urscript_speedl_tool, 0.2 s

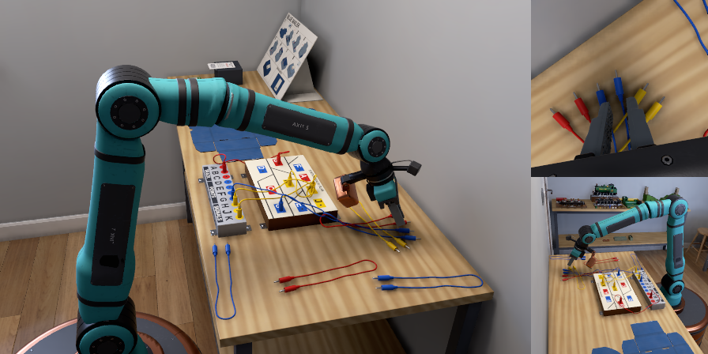R 343 739 1056, 45 89 -8, -17 0 -99, 18. Camera 1604, 0 51 86, 100 -1 0

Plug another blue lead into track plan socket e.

speedl(in_tool([-0.002, -0.002, 0.121, -0.04, 0.00, 0.07]), a=5)
rq_move(213)
